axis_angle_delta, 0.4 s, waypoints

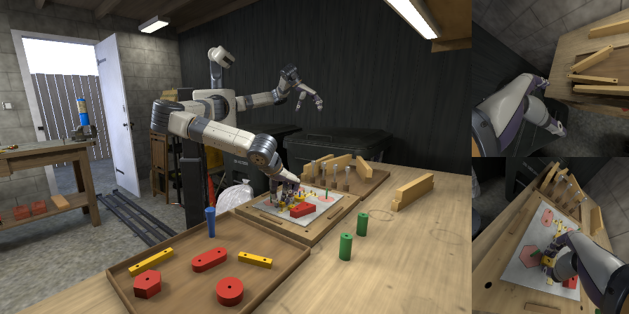R 363 -544 48, -2 2 -100, 69 72 0, 23, tips 15 26 124, 24 63 126, 7 64 125, -10 42 57, -22 42 51. L 528 46 314, 0 0 -100, -100 0 0, 96, tips 15 12 123, 21 -106 124, 4 -106 125, -13 -107 122, -28 -104 102. Base. Camera 328 -1266 384, -15 96 -24, 99 14 -4

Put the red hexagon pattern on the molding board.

right position: -0.2 -0.2 1.6; gripper: 2.9; thumb: 0.0 -0.1 0.0; index: -0.1 0.6 0.0; middle: 0.0 0.5 0.0; ring: 0.0 -0.2 0.7; little: 0.1 -0.2 0.8
left position: 0.0 0.0 0.0
base: 0.0 0.0 0.0
